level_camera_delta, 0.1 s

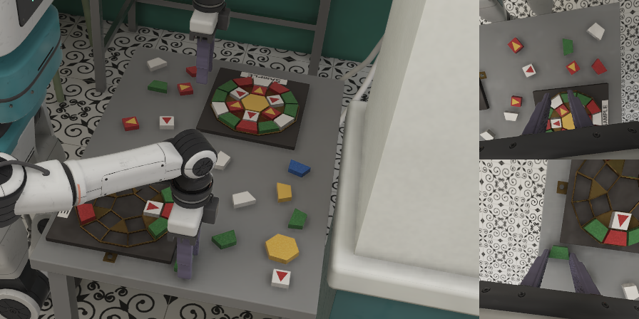R -12 1027 841, 0 100 0, 18 0 98, 45. L -3 946 1301, 0 100 0, 18 0 98, 37. Base. Camera 1896, 5 68 73, 100 -8 0

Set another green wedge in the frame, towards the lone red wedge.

R499483500500501500491 L500500500
